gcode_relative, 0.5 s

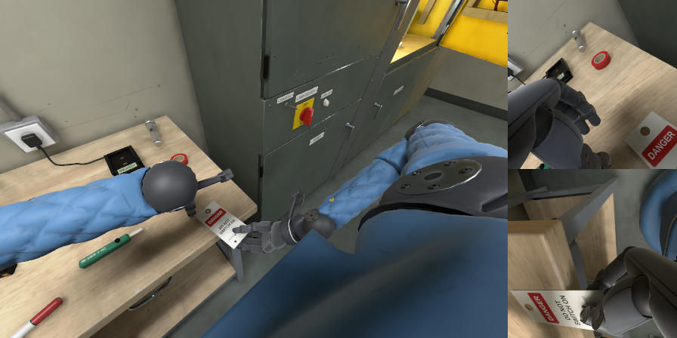R 323 -180 1, 70 71 0, 0 0 -100, 0, tips 17 39 123, 24 52 124, 6 51 124, -13 50 121. L 418 -98 109, 0 0 -100, -100 5 0, 34, tips 17 -21 123, 26 -72 125, 6 -72 125, -15 -73 121. Camera 108 -54 516, 52 -45 -72, -65 -76 0

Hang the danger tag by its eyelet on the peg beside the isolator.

T1 G91 G1 X-3.2 Y-1.1 Z16.0 A-0.1 B-2.9 C-1.2 S0.0
T2 G91 G1 X-1.0 Y1.1 Z0.9 A0.0 B0.0 C0.0 S34.5
